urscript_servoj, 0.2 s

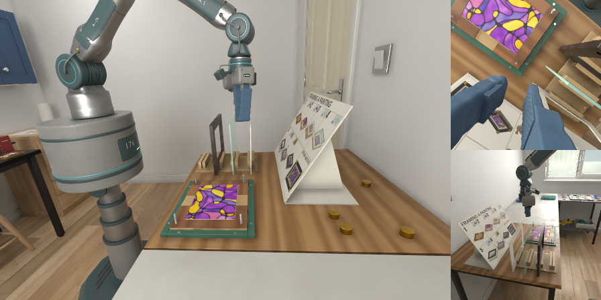R joints 11 44 84 -4 54 -28, 638 -135 225, -5 -5 -100, -33 94 -3, 24. Torso joints 269. Base. Camera 677 -810 352, -13 94 -32, 99 11 -8
servoj([0.1940, 0.7733, 1.4724, -0.0762, 0.9348, -0.4821])
rq_move(186)
set_torso([0.269])
set_base([0.000, 0.000, 0.0000])

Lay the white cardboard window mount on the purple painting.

servoj([0.1467, 0.7461, 1.4823, -0.0627, 0.9384, -0.7580])
set_base([0.000, 0.000, 0.0001])
